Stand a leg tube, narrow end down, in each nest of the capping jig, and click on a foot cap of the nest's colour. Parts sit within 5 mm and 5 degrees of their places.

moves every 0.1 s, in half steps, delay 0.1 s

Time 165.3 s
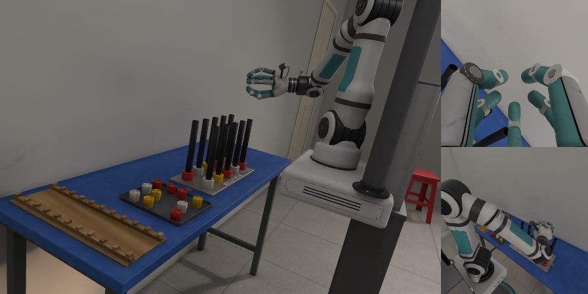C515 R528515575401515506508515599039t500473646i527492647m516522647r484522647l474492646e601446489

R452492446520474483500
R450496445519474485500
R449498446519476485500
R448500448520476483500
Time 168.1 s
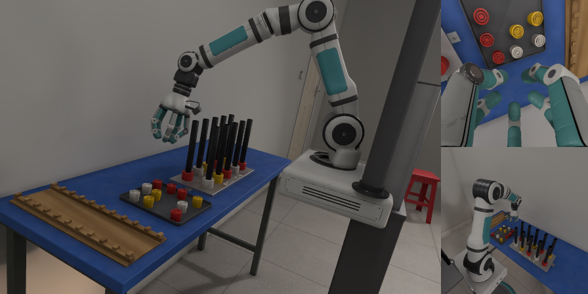C515 R462571511484597484401485508039t500473646i527492647m516522647r484522647l474492646e556457504

R493574493520476483500
R495572493521476486500
R500562497515482489500
R501548499508490494500
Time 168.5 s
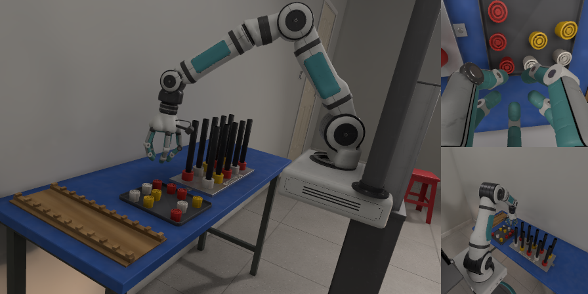C515 R461587509498600497401498489039t500473646i527492647m516522647r484522647l474492646e544466502

R503526500504496498500
hold
hold
hold
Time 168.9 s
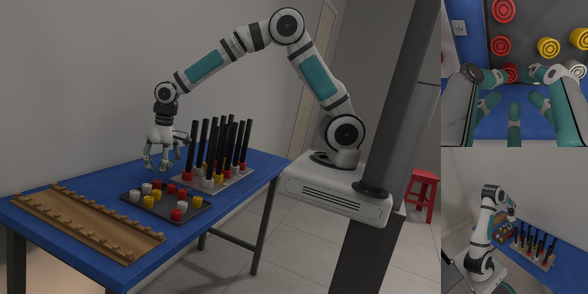C515 R461592509500600500401500486039t500473646i527492647m516522647r484522647l474492646e542468502

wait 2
R503498503
hold
R504496501
hold
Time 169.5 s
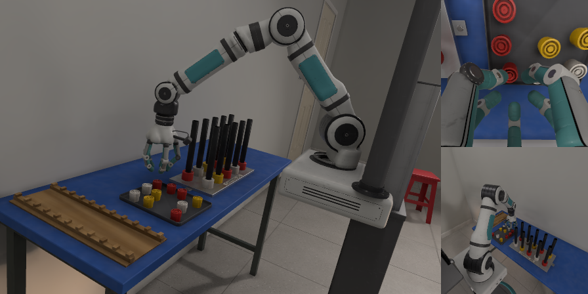C515 R461592510500600500401500486039t500473646i527492647m516522647r484522647l474492646e542467502

hold
hold
R503522511
R504546520
R504556517
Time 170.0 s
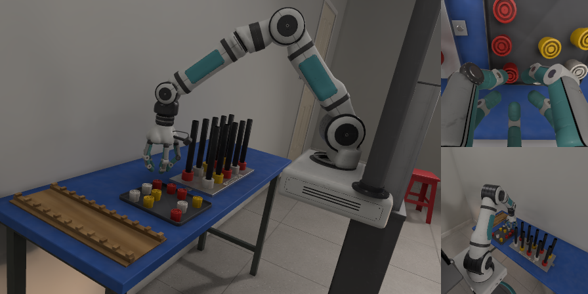C515 R462596511500600500401500486039t500473646i527492647m516522647r484522647l474492646e540470503

R502548507
R503536500
R503524500
hold
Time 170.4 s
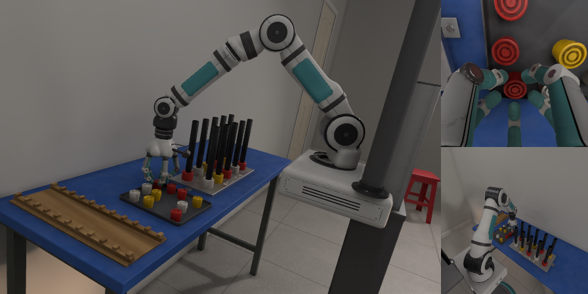C515 R462606512500600500401500486039t500473646i527492647m516522647r484522647l474492646e536474504

hold
R503498500
hold
hold
hold
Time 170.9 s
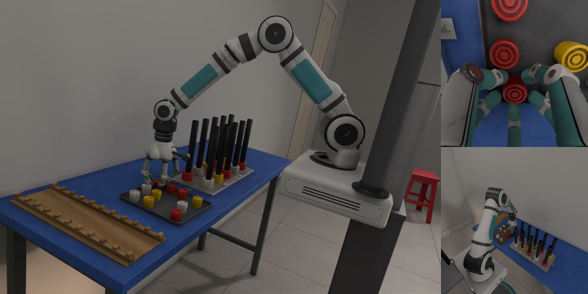C515 R462607512500600500401500486039t500473646i527492647m516522647r484522647l474492646e535474504

Rt500503500i496501500m498497500r502497500l503501500
Rt500504500i495501500m497496500r503496500l504501500
Rt500504500i495501500m497496500r503496500l505501500
Rt500504500i495502500m497496500r503496500l505501500
Rt500504500i495502500m497496500r503496500l505501500
Rt500499500i497501500m499499500r501499500l500500499
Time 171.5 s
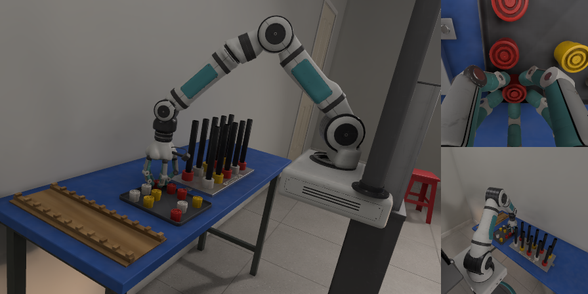C515 R462607512500600500401500486029t500477647i522493647m513518647r486519647l478493647e535474504

Rt500511494i483505490m489486490r510486490l516506490
Rt500522486i469510477m480473477r519473477l531510478
Rt500530479i460513465m475466465r525466466l540513467
Ri462513467m476467467r524467467
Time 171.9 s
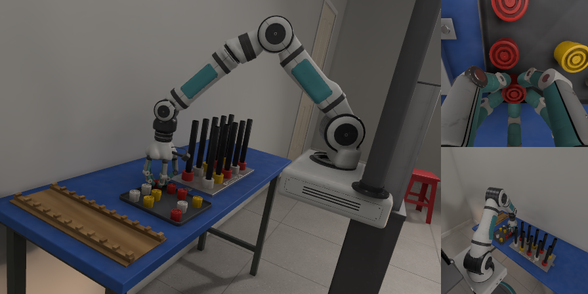C515 R462607512500600500401500486025t500479645i519493646m512516646r488517646l480493646e535474504

R503484503t500528481m477468468l538514468
R503458503
R504428504
R507406507
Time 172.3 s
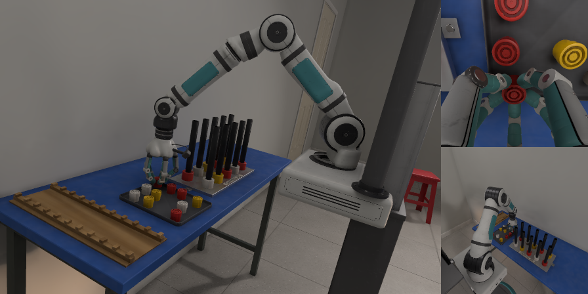C515 R462601513500600500401500486024t500480645i519494646m512516646r488517646l480493645e540470503

R510396509
R513394512
R516396518
R519398520
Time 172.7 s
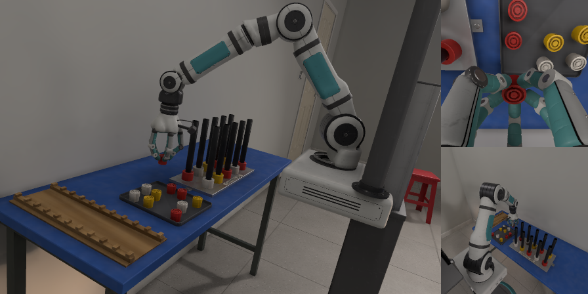C515 R464578515500600500401500486024t500480645i519494646m512516646r488517646l480493645e552460503

R524398524
R528400528
R533404535
R538410542
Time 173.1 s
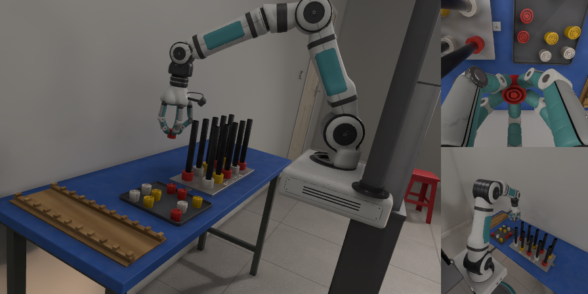C515 R469556520499600500401500486024t500480645i519494646m512516646r488517646l480493645e564454503

R545420549
R554432557
R555456558
R548486551
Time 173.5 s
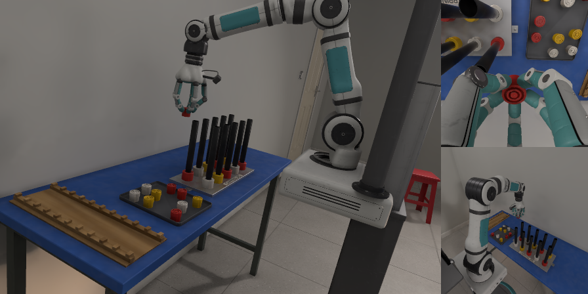C515 R478541530499600500401499486024t500480645i519494646m512516646r488517646l480493645e573450504

R532504534
R514504515
Ri462512468r523466467l538514468
R503498500
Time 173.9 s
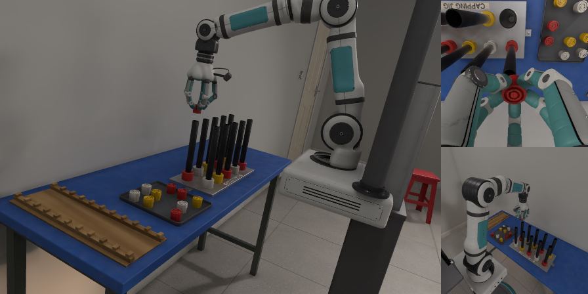C515 R485540538500600500401500486024t500480645i519494646m512516646r488517646l480493645e577449504

hold
R504506504
R505522512
R505530515
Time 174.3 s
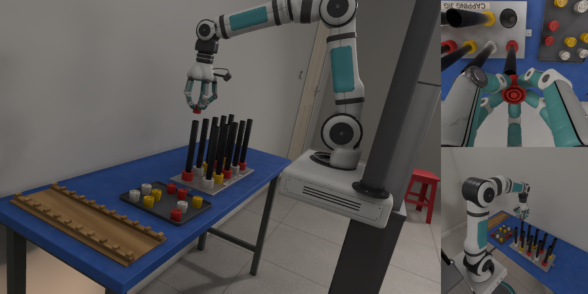C515 R485541538500600500401500486024t500480645i519494646m512516646r488517646l480493645e576449505

R503528508
R503522503
R503516500
R503518500
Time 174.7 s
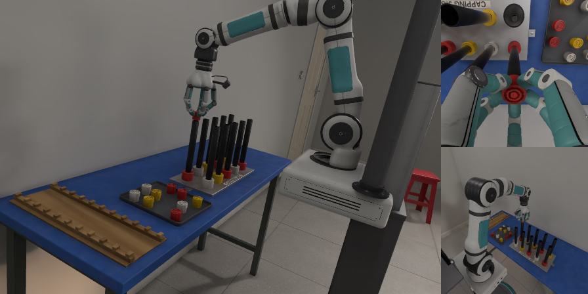C515 R485547540500600500401500486024t500480645i519494646m512516646r488517646l480493645e574450506

R503524503
R503530503
R504534501
R504530498m477468468r524467468l538513468
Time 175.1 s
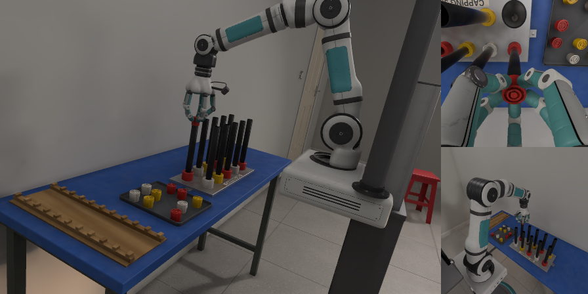C515 R485552540500600500401500486024t500480645i519494646m512516646r488517646l480493645e573450506

hold
R503520500
R503504500
R503498500
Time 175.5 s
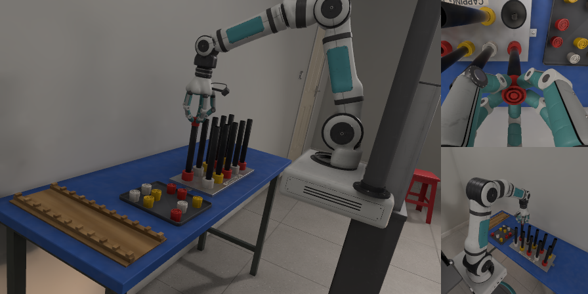C515 R485552540499600501401499486024t500480645i518494645m511516645r488517646l480493645e573451506

R501498501
hold
R504498501
hold
hold
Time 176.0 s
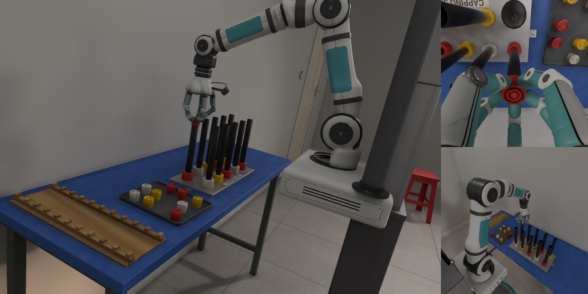C515 R485552540500600500401500486025t500480645i519494646m512516646r488517646l480493645e573450506

Rt500522487i470510478m481474478r519473478l531511478
Rt500508496i488504494m493490494r507490494l512504494
Rt500499500i499500500m500500501r500500501l501500500
Ri500500499m500500499r500501500l499500500
Rt500500499i500500499m500500499
Rt500500499i500500499m500500499r500500499l500500499
Rt500498499i502500499m501501499r499501499l498500499
Rr499502499
Rt500498500m501501500l498499500
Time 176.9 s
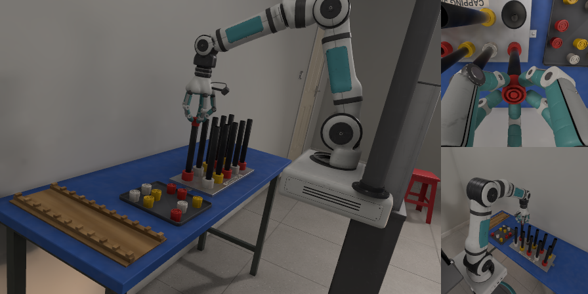C515 R485552540500600500401500486032t500475645i522493645m514519645r486520646l476492645e573450506

Rt500500501r499501500l499500500
R503494500t500499501i503499501m502503501r498501501l499500501
R503474500t500499501r498501501l499500501
R504454496t500498501i503499501r499502501l498500501
R511454470t500498501i502499501
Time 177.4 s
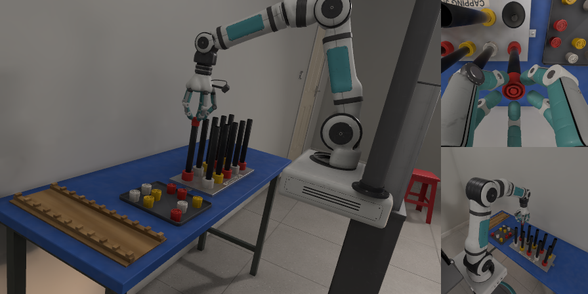C515 R485547539500600500401500486036t500474646i525492646m515521646r484521646l475492646e575450505

R518464441
R523478418
R526494405
R528514404
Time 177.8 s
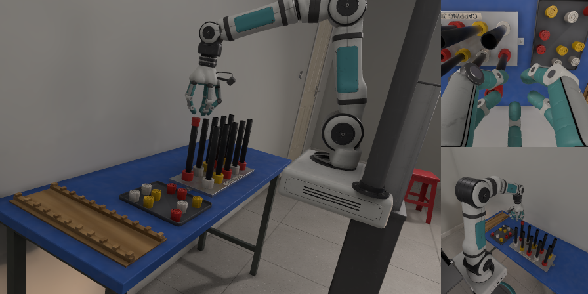C515 R489542522500600501401500486038t500473646i526492646m516521646r484522647l474492646e584447500

R526530408
R525548415
R523562424r499500500
R519572437
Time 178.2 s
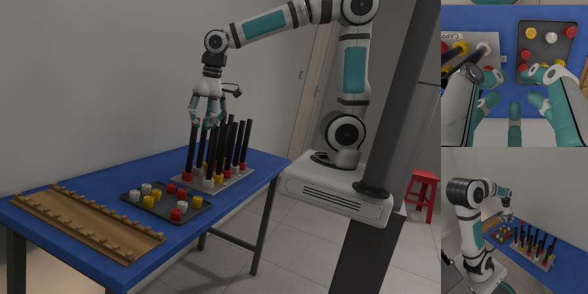C515 R494553503500600501401500486038t500473646i526492647m516522646r484522647l474492646e587447497

R517582445
R515590457
R510594468
R506598478
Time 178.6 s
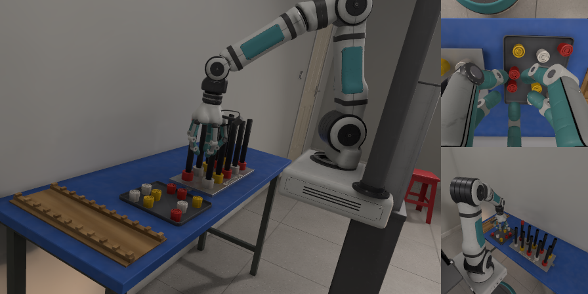C515 R497572493500600501401500486038t500473646i526492647m516522646r484522647l474492646e578448495

R506596487
R505580494
R506560497
R503530500
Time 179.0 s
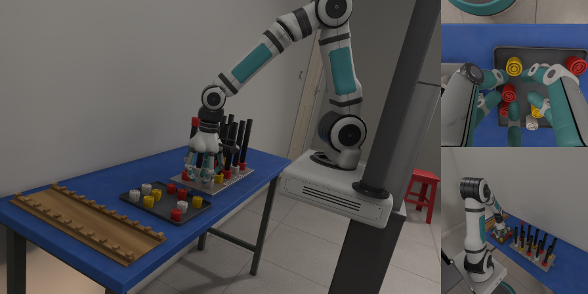C515 R498591491500600500401500486038t500473646i526492647m516522646r484522647l474492646e566453494

hold
hold
R503498500
hold
hold
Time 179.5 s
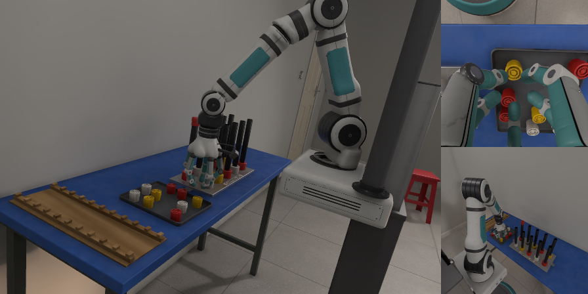C515 R498592490500600500401500486038t500473646i526492647m516522646r484522647l474492646e565453494

R503522503
R506548505
R504556504
R504548501
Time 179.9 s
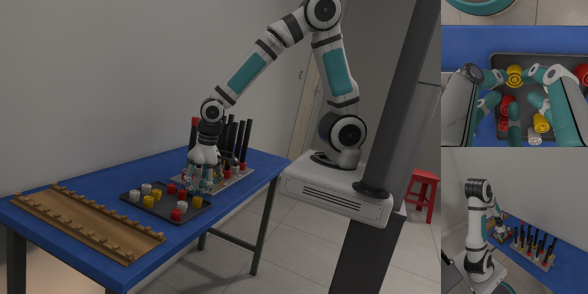C515 R498601491500600500401500486038t500473646i526492647m516522646r484522647l474492646e559456494

R503536500
R503524500
R501510501
hold
